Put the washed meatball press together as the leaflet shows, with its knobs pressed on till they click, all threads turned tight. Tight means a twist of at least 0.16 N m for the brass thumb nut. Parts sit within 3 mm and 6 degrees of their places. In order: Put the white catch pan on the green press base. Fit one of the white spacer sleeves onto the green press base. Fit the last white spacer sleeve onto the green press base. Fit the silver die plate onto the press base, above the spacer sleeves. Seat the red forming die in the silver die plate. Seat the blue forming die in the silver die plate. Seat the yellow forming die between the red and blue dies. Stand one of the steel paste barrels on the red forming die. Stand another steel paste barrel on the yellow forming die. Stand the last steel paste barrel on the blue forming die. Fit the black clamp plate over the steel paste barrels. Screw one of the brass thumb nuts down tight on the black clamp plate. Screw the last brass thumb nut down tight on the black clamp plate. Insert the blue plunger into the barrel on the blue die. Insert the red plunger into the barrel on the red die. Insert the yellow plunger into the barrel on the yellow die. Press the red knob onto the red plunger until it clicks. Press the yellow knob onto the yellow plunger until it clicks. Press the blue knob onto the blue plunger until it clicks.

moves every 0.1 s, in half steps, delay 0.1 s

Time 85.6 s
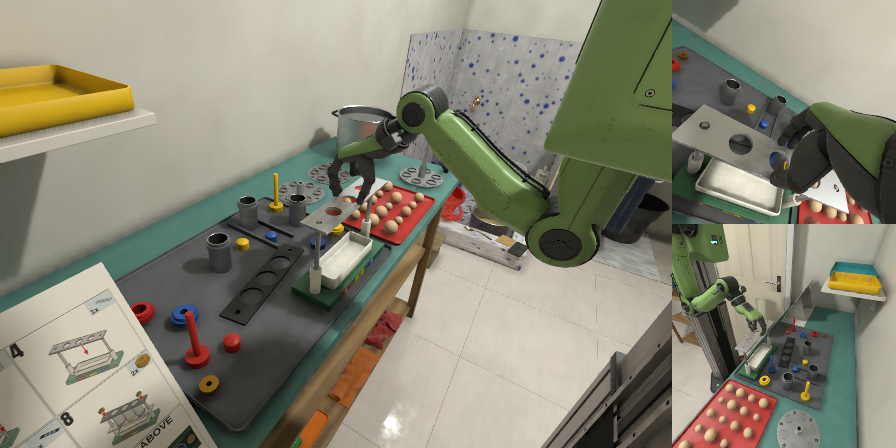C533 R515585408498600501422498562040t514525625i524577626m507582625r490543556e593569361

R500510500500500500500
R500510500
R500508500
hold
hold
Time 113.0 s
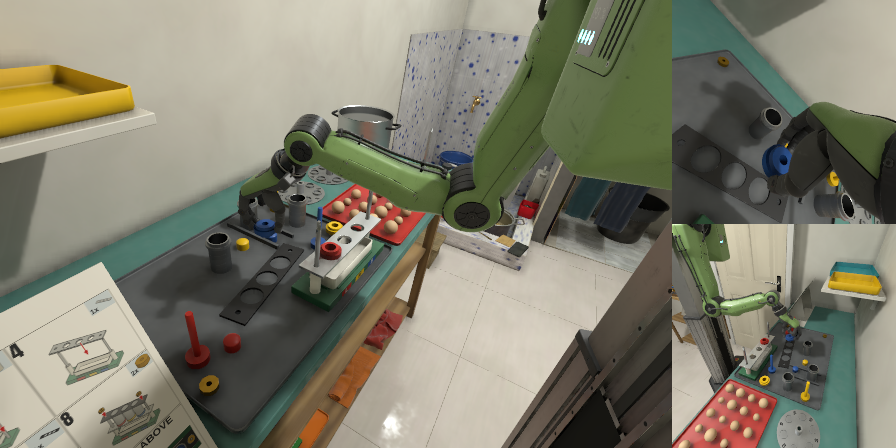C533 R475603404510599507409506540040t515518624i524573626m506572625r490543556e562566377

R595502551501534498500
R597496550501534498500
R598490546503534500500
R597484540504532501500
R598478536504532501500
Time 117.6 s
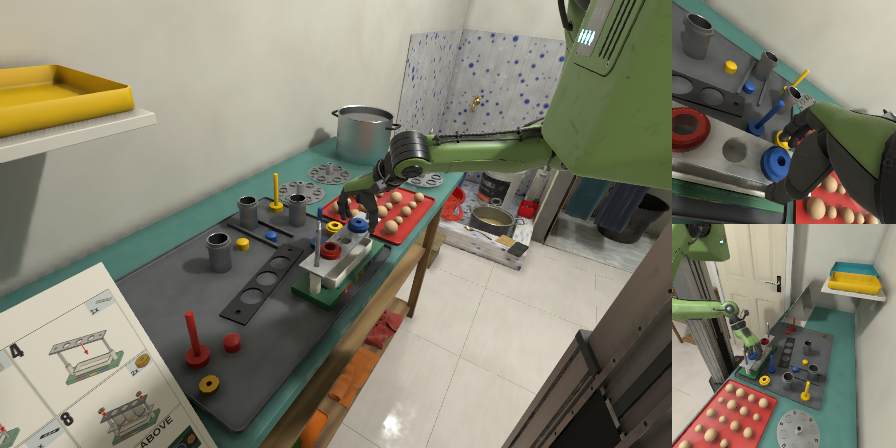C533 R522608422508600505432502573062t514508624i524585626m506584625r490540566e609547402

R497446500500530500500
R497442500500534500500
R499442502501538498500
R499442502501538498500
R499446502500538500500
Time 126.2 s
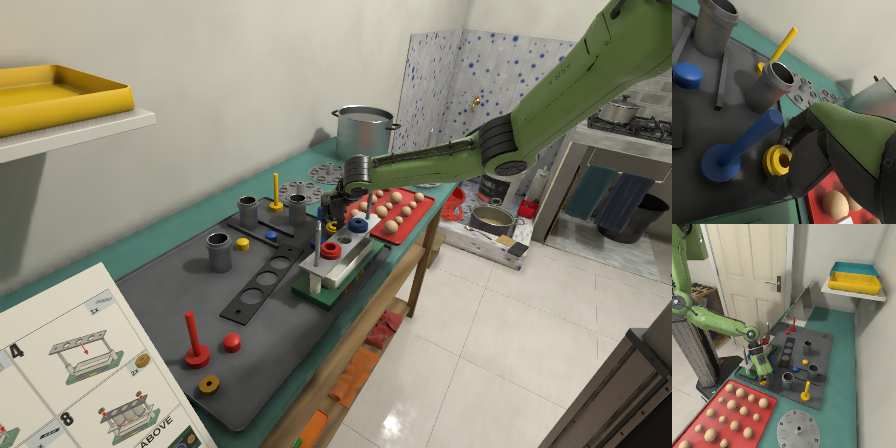C533 R510629446511599505456500590040t516518624i524573625m506573625r490541557e582552402

R498472501500522500500
R500468500500528500500r500501499
R500464500500532500500
R500464500500536500500
R498464501500538500500
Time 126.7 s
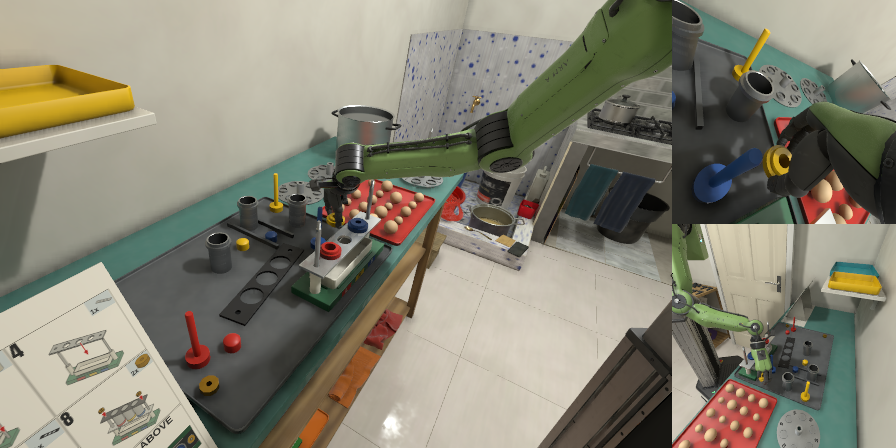C533 R510622446511599503478500598040t515518624i524572625m506573625r490542556e580551403

R500466500499540498500
R500468500499538498500
R497466495500536500500
R487448475
R479426452500500500500
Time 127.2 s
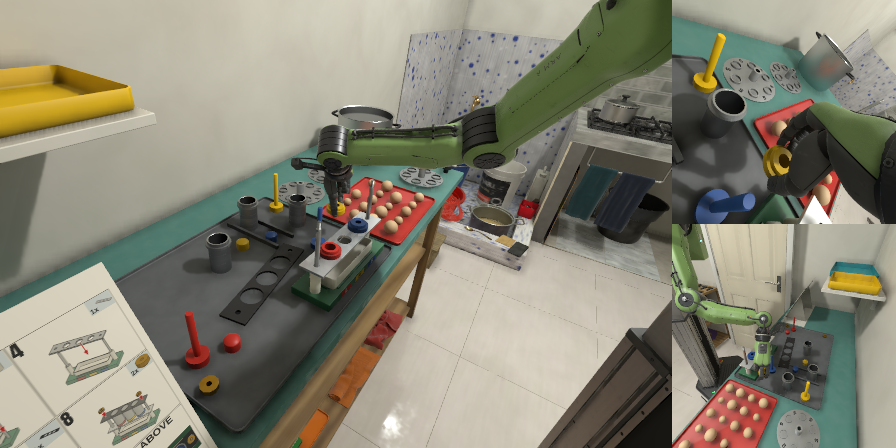C533 R509613445512599499511500599040t515518624i524572625m506573625r490543556e573550403

R482418435502480499500
R489418427503468501500
R499422421503464501500
R505424419502462499500
R514426418502462499500
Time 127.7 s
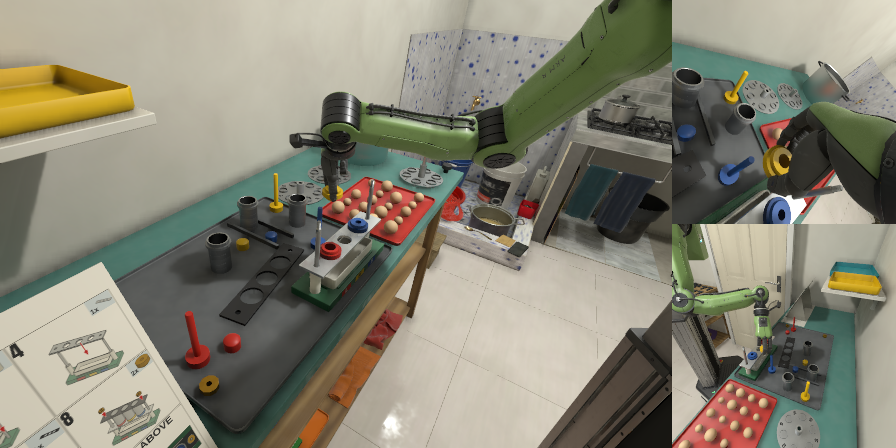C533 R507592427511599503490498599040t515518624i524572625m506573625r490543556e578550404

R523434416502462499500
R530466424499464498500
R529506436495468496500
R519546460495466496500
R506566484496464498500
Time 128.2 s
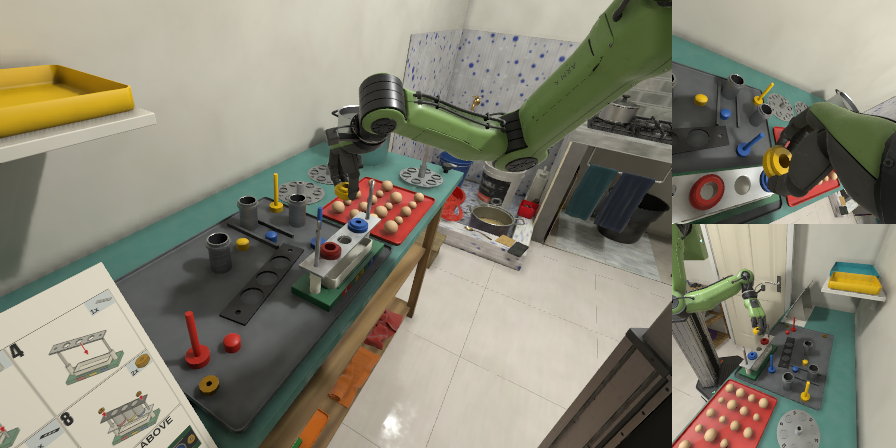C533 R513583409510599506460499591040t515518624i524572625m506573625r490543556e587551404

R502570496497464499500
R501564497498466501500
R501554497498470501500
R501546497500474500500
R501536497500478500500
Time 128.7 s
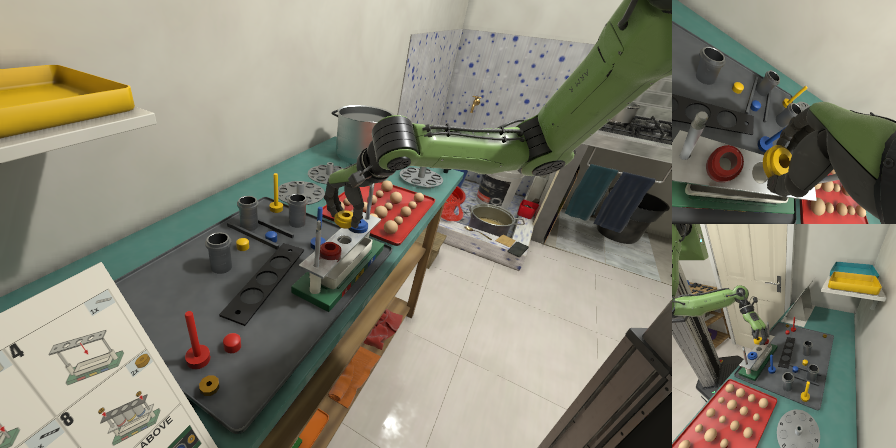C533 R514599409509599508434500576040t515518624i524572625m506573625r490543556e598551403

R502530499500484500500
R500516500
R500506500
hold
Ri498488498m501488497r500501500
hold
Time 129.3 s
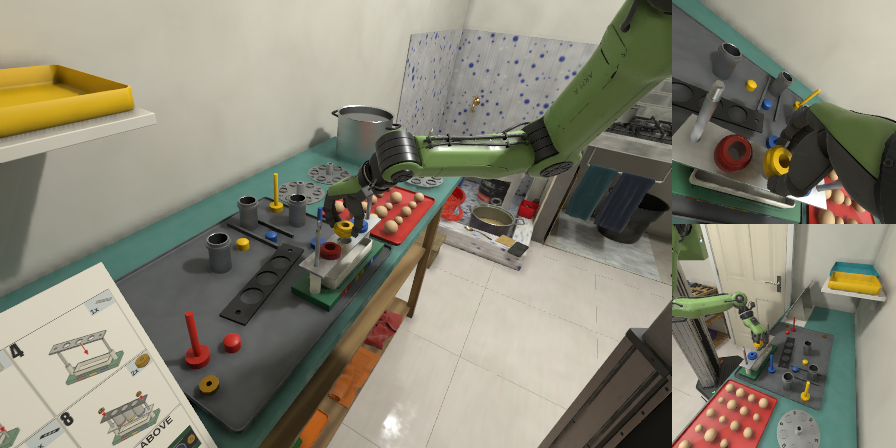C533 R514604408508599509428500569040t515518624i524572625m506573625r490543556e601552402

R500504500
R501508502497504499500
R501512502
R503512501
R502512499
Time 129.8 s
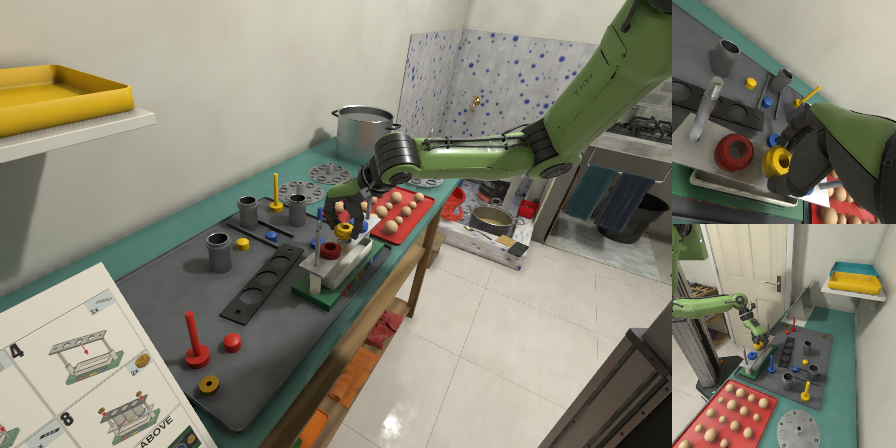C533 R514606409509599507429501570040t515518624i524572626m507573625r490543556e601552402

R502512499499498498500
R500512500499496498500
R500510500500496500500
R500510500500494500500
R500508500
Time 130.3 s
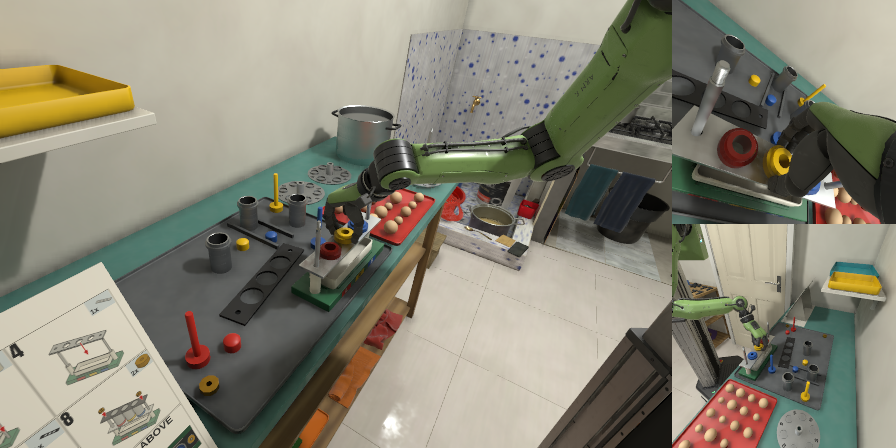C533 R514609409509599507427502569040t515518624i524572626m507573625r490543556e601553401

hold
R502502499
hold
hold
hold
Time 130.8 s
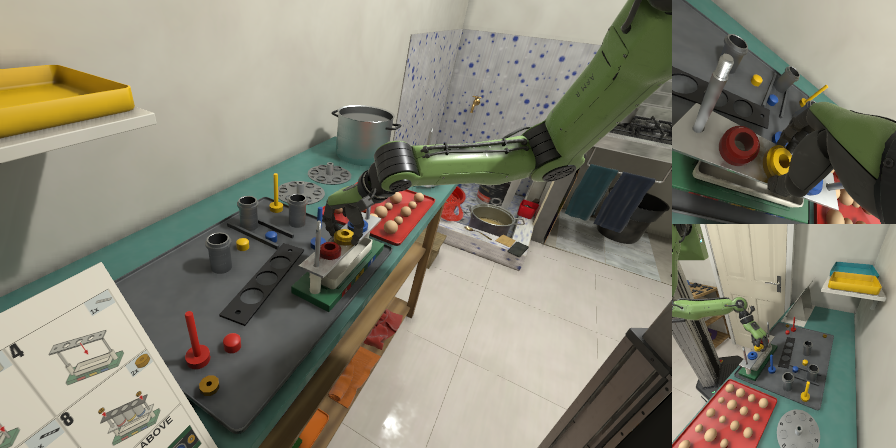C533 R514610409509599507426502567040t515518624i524572626m507573625r490543556e602553401

Rt501513498i499494499m500494498
Rt500499500i500499500m500499500
Rt500499500i500502500m500501500
R500502500t500498500i500503500m500503500
Rt500497500i500504500m500504500
Rt500493500i500509500m500508500r500499502
Rt500490500i500516500m500512500r500499505
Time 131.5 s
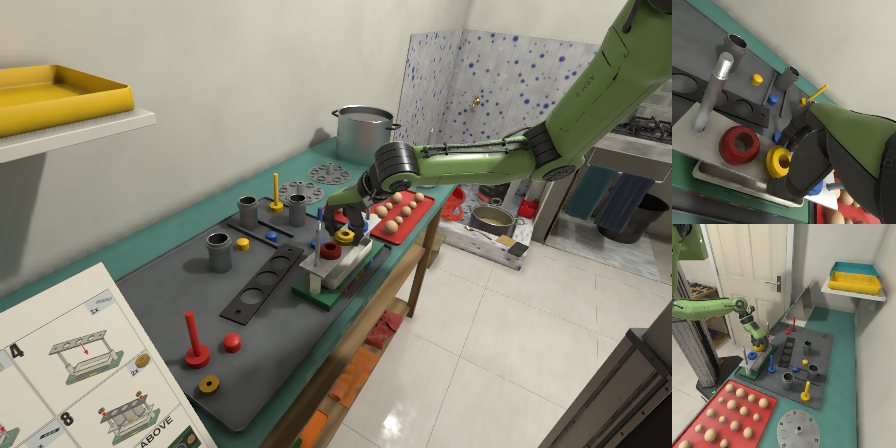C533 R514610409509599507426502567048t515514625i524576626m507577626r490543556e602553400

Rt500493500i500512500m499512500r500499505
Ri500506500m499506500r500499505
Ri500500499r500499505
Ri500499500r500499504
Rr500499503
